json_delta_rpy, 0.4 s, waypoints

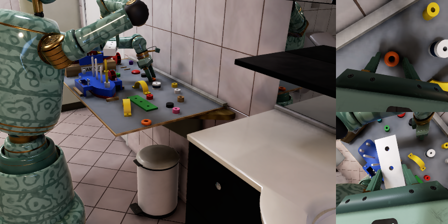R 450 -25 1010, 22 31 -93, 82 -58 0, 53. L 706 -7 789, 24 -28 -93, -77 -64 -1, 59. Base. Camera -289 -1381 1331, 58 71 -40, 78 -62 2

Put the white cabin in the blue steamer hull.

{"right": {"position": {"x": -49.9, "y": 66.2, "z": -24.8}, "rotation": {"roll": 0.0, "pitch": 0.1, "yaw": 28.5}, "grip": 0.43}, "left": {"position": {"x": -0.1, "y": 0.0, "z": 0.1}}, "base": {"forward": 0.1, "left": 0.2, "turn_left": 0.0}}
